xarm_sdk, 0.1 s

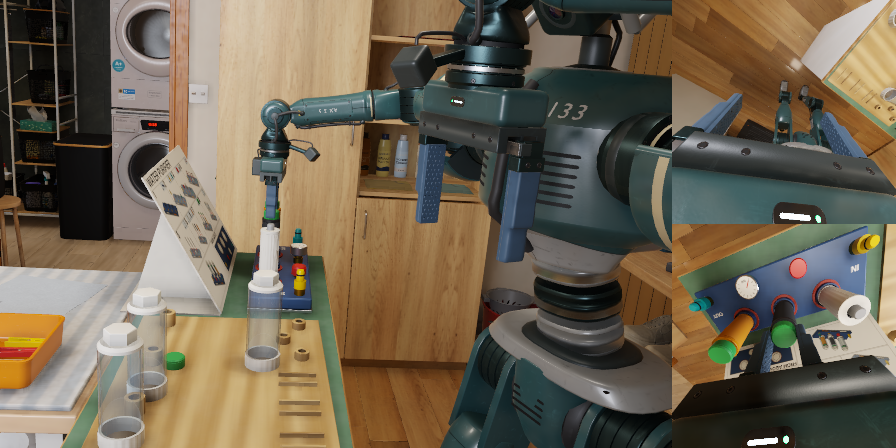R 211 -667 166, 0 0 -100, 44 90 0, 32. L 362 207 374, 0 0 -100, 0 -100 0, 110. Base. Camera 713 658 515, -43 -87 -25, -90 43 7
right.set_servo_cartesian([210.7, -666.7, 166.4, -180.0, 0.1, 153.8])
right.set_gripper_position(251)
left.set_servo_cartesian([362.0, 207.0, 374.3, 180.0, -0.1, 0.1])
left.set_gripper_position(850)
base.move(0.0, 0.0, 0.0)

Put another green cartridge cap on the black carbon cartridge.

right.set_servo_cartesian([210.7, -666.7, 165.4, -179.9, 0.1, 153.8])
right.set_gripper_position(351)
left.set_servo_cartesian([362.0, 206.9, 374.3, 180.0, 0.0, 0.1])
